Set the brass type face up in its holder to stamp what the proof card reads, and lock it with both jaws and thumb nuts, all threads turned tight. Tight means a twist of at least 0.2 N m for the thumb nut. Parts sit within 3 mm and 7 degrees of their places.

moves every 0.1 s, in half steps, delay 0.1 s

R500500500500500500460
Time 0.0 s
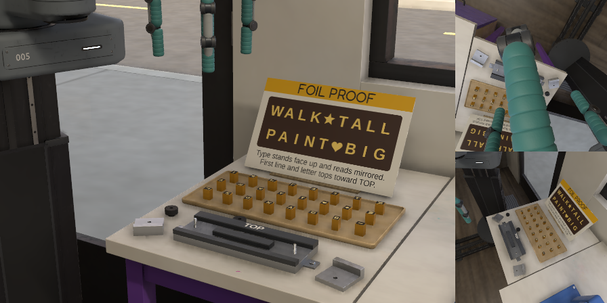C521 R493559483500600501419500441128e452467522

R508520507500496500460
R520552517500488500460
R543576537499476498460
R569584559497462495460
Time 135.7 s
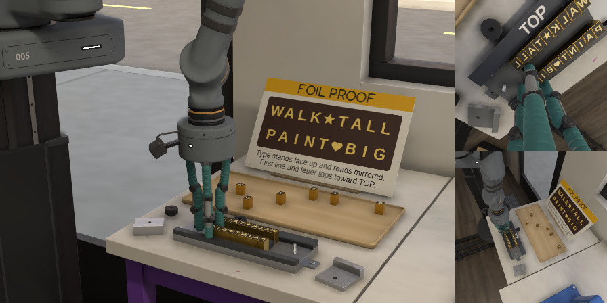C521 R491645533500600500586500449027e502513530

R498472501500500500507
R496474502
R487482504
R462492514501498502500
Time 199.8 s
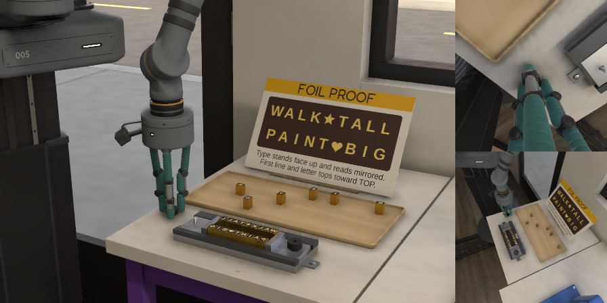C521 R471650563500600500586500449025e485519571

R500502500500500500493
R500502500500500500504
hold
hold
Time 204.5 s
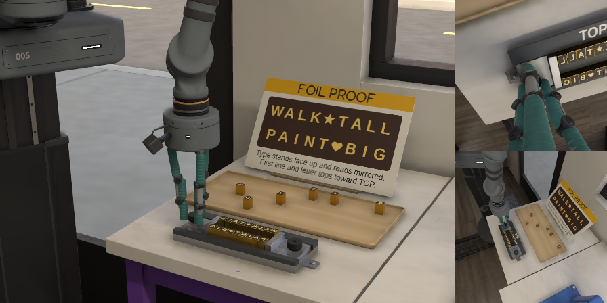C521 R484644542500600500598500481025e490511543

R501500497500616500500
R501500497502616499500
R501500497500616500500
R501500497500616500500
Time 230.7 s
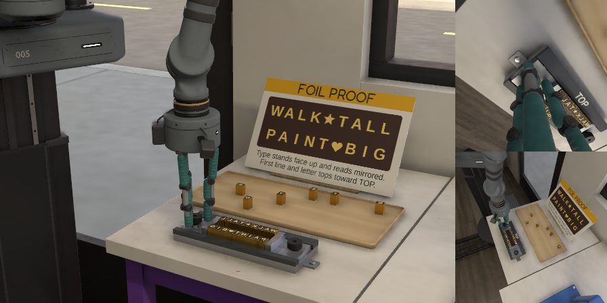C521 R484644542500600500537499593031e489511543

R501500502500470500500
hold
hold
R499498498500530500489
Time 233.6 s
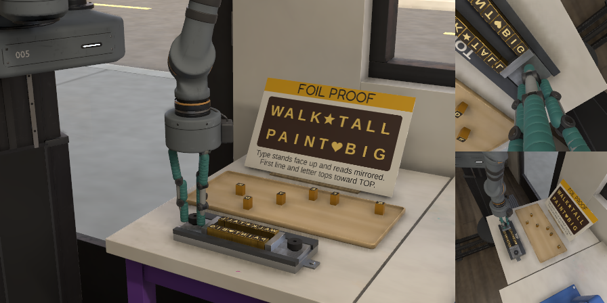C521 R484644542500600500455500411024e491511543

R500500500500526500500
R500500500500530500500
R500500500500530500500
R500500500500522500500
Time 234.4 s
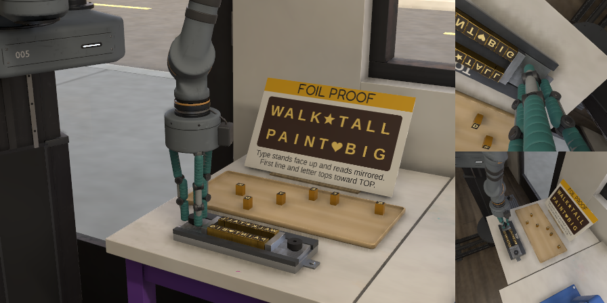C521 R484644542500600500431500427024e491511543

R500500500500512500500
hold
hold
hold
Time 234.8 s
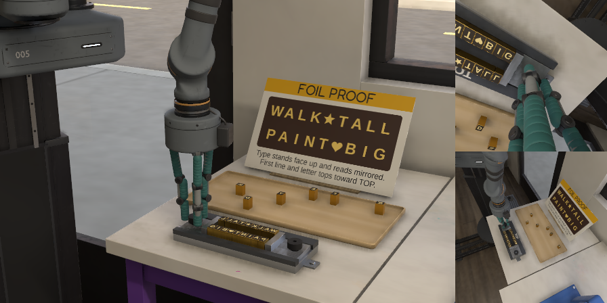C521 R484644542500600500428500431024e491511543

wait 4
R501500502500502500510
R501500502500502500506
hold
hold
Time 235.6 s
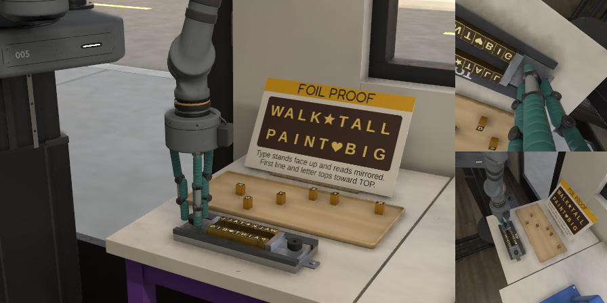C521 R484644542500600500427500432029e491511543

hold
hold
R499484498
R499464498500500500540
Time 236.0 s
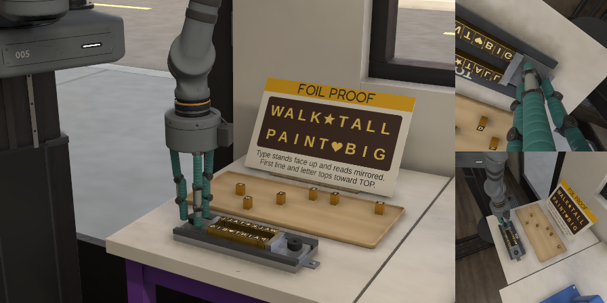C521 R484644542500600500427500432030e491511543

R498438496
R494418492
R486408471
R479408448
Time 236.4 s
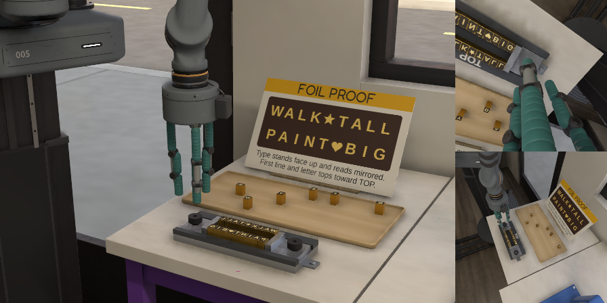C521 R483629541500600500427500432048e485498542

R471420423
R463436407e407444416
R460462406
R466484417e421494434
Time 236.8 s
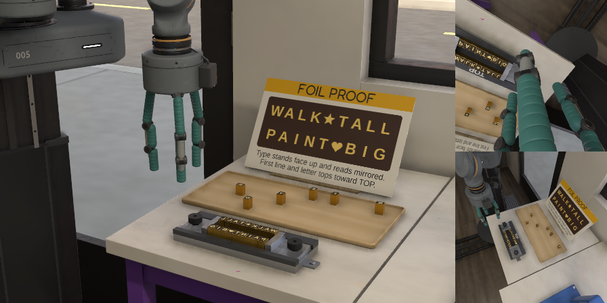C521 R477613524500600500427500432070e468481527

R476498438
R483500461
R496500482
hold
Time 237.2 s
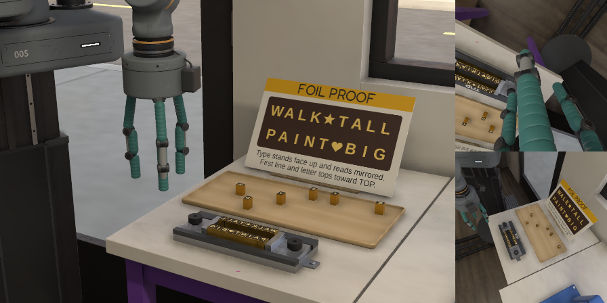C521 R472612512500600501427500432070e457480516

hold
hold
hold
hold
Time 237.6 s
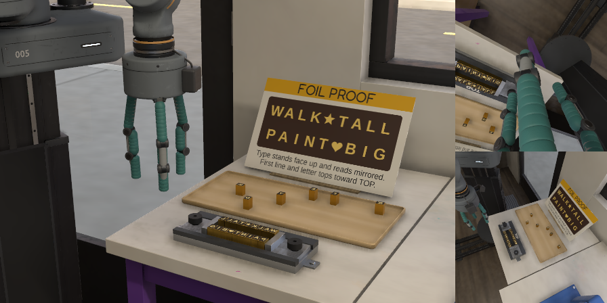C521 R472612512500600500427500432070e457480516

hold
hold
hold
hold
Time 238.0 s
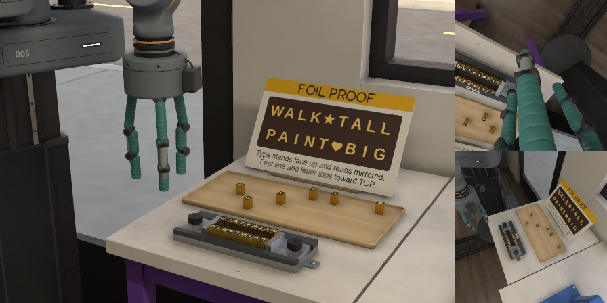C521 R472612512500600500427500432070e457480516

hold
hold
hold
hold
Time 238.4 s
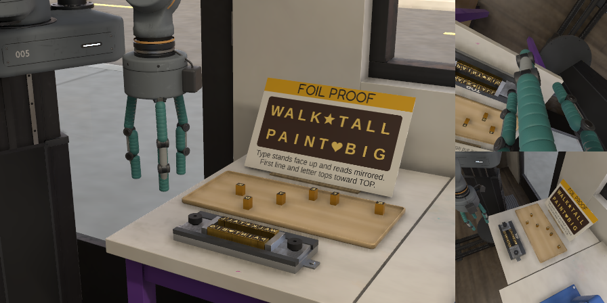C521 R472612512500600500427500432070e457480516

done
